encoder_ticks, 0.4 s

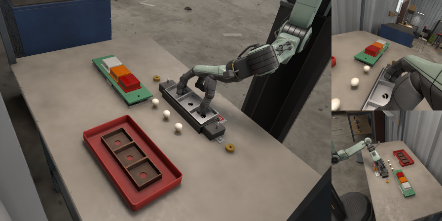R joints -4 -9 112 -46 -97 106, 453 -137 50, 30 -16 -94, -25 -97 8, 81, tips 20 6 149, 31 105 149, 8 107 150, -13 48 77. Torso joints 761. Base. Camera 1071 214 597, -61 -44 -65, -65 75 10
2002,1948,3323,1527,947,3252,81,20,6,149,31,105,149,8,107,150,-13,48,77,761,0,0,2048

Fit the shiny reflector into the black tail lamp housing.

2033,1998,3303,1564,873,3168,79,20,7,149,31,105,149,8,105,150,-14,49,78,761,0,0,2048
